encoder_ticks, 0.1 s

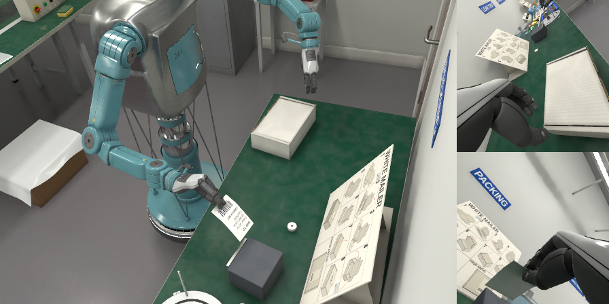R joints -10 31 22 102 -72 1 107, 501 -509 982, 84 -18 -51, 50 -10 86, 0, tips 15 39 124, 21 49 125, 4 52 125. L joints 81 34 -82 81 89 -53 -19, 560 112 953, -2 3 -100, -48 88 3, 35, tips 15 -22 124, 21 -72 125, 4 -72 125. Torso joints 337. Base. Camera 907 -1127 1880, -36 62 -69, 91 41 -10
1931,2400,2303,3213,1223,2054,3262,0,15,39,124,21,49,125,4,52,125,2970,2438,1110,2969,3060,1439,1832,35,15,-22,124,21,-72,125,4,-72,125,337,0,0,2048

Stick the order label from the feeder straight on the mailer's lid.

1865,2563,2166,3270,1297,1829,3311,0,16,50,120,20,44,123,4,49,124,2968,2437,1110,2966,3060,1441,1829,35,15,-22,124,21,-72,125,4,-72,125,338,0,0,2048
